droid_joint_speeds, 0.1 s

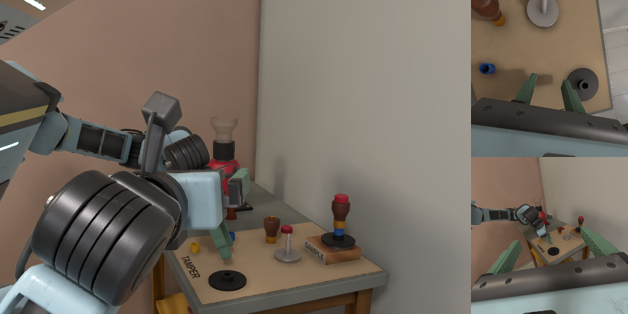R joints 66 22 -5 118 -82 76 -33, 481 -101 279, 14 99 -9, 99 -13 10, 110. L joints 85 53 -59 124 -127 90 60, 504 246 36, 39 -1 -92, -1 -100 0, 46. Torso joints 360. Base. Camera 546 -572 416, -3 97 -22, 100 4 2

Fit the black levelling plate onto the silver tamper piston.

[0.00, 0.00, 0.00, -0.01, 0.01, 0.00, -0.01, 0.00, 0.15, -0.39, -0.07, -0.07, -0.01, 0.19, -0.05, 0.58, 0.000, 0.000, 0.000, 0.00]
